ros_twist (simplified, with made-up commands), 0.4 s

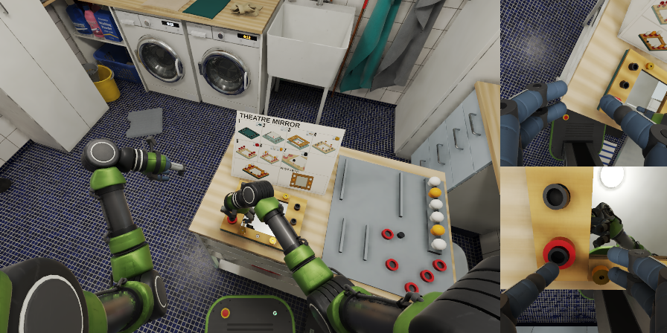R 446 44 80, 0 -2 -100, -20 -98 2, 48, tips 0 -33 145, 12 31 146, -12 32 147. L 510 251 286, 28 -19 -94, 5 -98 21, 32, tips 0 25 146, 12 -24 147, -12 -24 146. Base. Head 0 57. Camera 104 2 967, 54 0 -84, 0 -100 0

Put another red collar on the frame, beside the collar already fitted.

right_twist: {linear: {x: -0.063, y: -0.219, z: 0.001}, angular: {x: 0.00, y: 0.00, z: -0.25}}
right_gripper: {position: 0.048}
right_thumb: {thumb_x: 0.000, thumb_y: 0.000, thumb_z: 0.000}
right_index: {index_x: 0.000, index_y: 0.000, index_z: 0.000}
right_middle: {middle_x: 0.000, middle_y: 0.000, middle_z: 0.000}
left_twist: {linear: {x: 0.000, y: -0.001, z: 0.000}, angular: {x: 0.00, y: 0.00, z: 0.00}}
left_gripper: {position: 0.032}
left_thumb: {thumb_x: 0.000, thumb_y: 0.000, thumb_z: 0.000}
left_index: {index_x: 0.000, index_y: 0.000, index_z: 0.000}
left_middle: {middle_x: 0.000, middle_y: 0.000, middle_z: 0.000}
cmd_vel: {linear: {x: 0.000, y: 0.000}, angular: {z: 0.000}}
head: {pan: 0.00, tilt: 0.00}
